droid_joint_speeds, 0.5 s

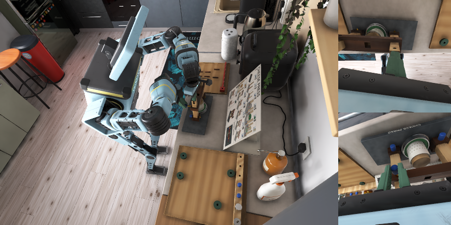R joints 134 21 -105 127 -100 83 -64, 405 -60 1049, 45 -7 -89, 16 99 0, 16. L joints 129 0 -92 74 108 -93 -125, 466 -71 1122, 0 -1 -100, -34 -94 1, 0. Torso joints 459. Base. Camera 570 -783 2028, -21 55 -81, 98 12 -17

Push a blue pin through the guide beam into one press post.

[-0.02, 0.04, -0.02, -0.11, -0.02, -0.03, -0.14, 1.00, 0.00, 0.00, 0.00, 0.00, 0.00, 0.00, 0.00, 1.00, 0.000, 0.000, 0.000, 0.000]
